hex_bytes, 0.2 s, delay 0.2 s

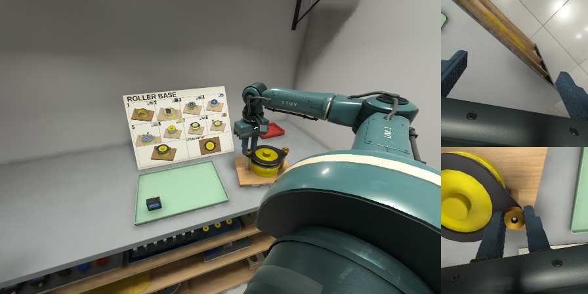R 104 383 526, 0 100 0, -91 0 -42, 24. L -372 172 116, 0 100 0, -67 0 -74, 110. Base. Head -48 35. Camera 495, 0 57 82, 100 0 0

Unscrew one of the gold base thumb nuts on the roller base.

800800800800800800A52800800800800800800000800800800800800
